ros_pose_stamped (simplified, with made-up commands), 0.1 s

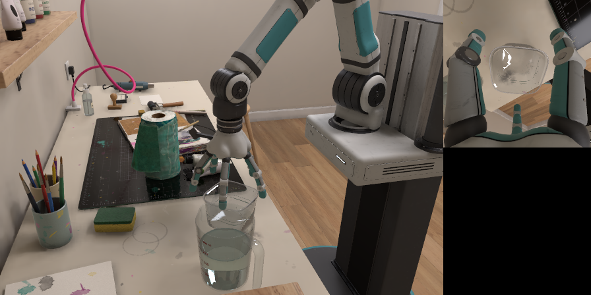R 475 149 113, 1 0 -100, -100 7 -1, 158, tips 0 -88 147, 86 -28 147, 53 73 147, -53 73 146, -85 -28 147. Camera 670 959 602, -19 -89 -42, -98 21 0
pose: {position: {x: 0.4750, y: 0.1490, z: 0.1131}, orientation: {x: -0.684, y: 0.730, z: -0.004, w: 0.001}}
gripper: {position: 0.1581}
thumb: {thumb_x: 0.0000, thumb_y: -0.0883, thumb_z: 0.1472}
index: {index_x: 0.0858, index_y: -0.0276, index_z: 0.1468}
middle: {middle_x: 0.0527, middle_y: 0.0729, middle_z: 0.1467}
ring: {ring_x: -0.0528, ring_y: 0.0731, ring_z: 0.1465}
little: {little_x: -0.0852, little_y: -0.0277, little_z: 0.1468}

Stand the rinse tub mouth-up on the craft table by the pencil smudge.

pose: {position: {x: 0.4744, y: 0.1491, z: 0.1437}, orientation: {x: -0.684, y: 0.730, z: -0.003, w: 0.000}}
thumb: {thumb_x: 0.0000, thumb_y: -0.0894, thumb_z: 0.1469}
index: {index_x: 0.0859, index_y: -0.0274, index_z: 0.1471}
middle: {middle_x: 0.0524, middle_y: 0.0725, middle_z: 0.1469}
ring: {ring_x: -0.0524, ring_y: 0.0723, ring_z: 0.1467}
little: {little_x: -0.0858, little_y: -0.0279, little_z: 0.1467}
